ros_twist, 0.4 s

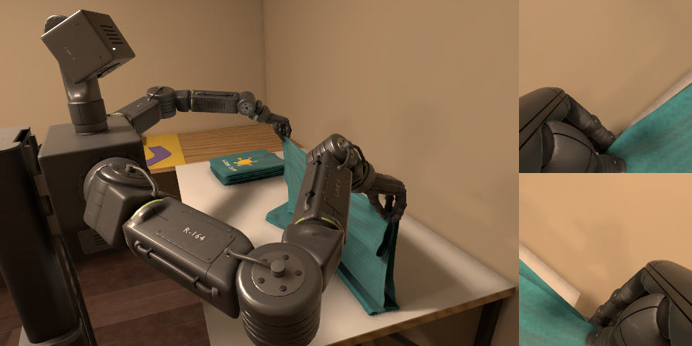R 562 -319 257, 26 -5 -96, 94 -19 27, 0, tips 12 32 105, 18 44 106, 6 45 106, -11 39 103, -23 40 92. L 695 301 253, 26 -5 -96, -95 19 -26, 0, tips 14 -32 105, 18 -45 106, 7 -44 106, -10 -39 102, -23 -40 92. Base. Camera 57 -748 601, 41 83 -37, 89 -46 -5

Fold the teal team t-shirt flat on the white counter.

right_twist: {linear: {x: 0.037, y: -0.006, z: 0.044}, angular: {x: -0.02, y: -0.08, z: 0.00}}
right_gripper: {position: 0.000}
right_thumb: {thumb_x: 0.000, thumb_y: 0.000, thumb_z: 0.000}
right_index: {index_x: 0.000, index_y: 0.000, index_z: 0.000}
right_middle: {middle_x: 0.000, middle_y: 0.000, middle_z: 0.000}
right_ring: {ring_x: 0.000, ring_y: 0.000, ring_z: 0.000}
right_little: {little_x: 0.000, little_y: 0.000, little_z: 0.000}
left_twist: {linear: {x: 0.038, y: -0.006, z: 0.046}, angular: {x: -0.02, y: -0.08, z: 0.00}}
left_gripper: {position: 0.000}
left_thumb: {thumb_x: 0.000, thumb_y: 0.000, thumb_z: 0.000}
left_index: {index_x: 0.000, index_y: 0.000, index_z: 0.000}
left_middle: {middle_x: 0.000, middle_y: 0.000, middle_z: 0.000}
left_ring: {ring_x: 0.000, ring_y: 0.000, ring_z: 0.000}
left_little: {little_x: 0.000, little_y: 0.000, little_z: 0.000}
cmd_vel: {linear: {x: 0.000, y: 0.000}, angular: {z: 0.000}}
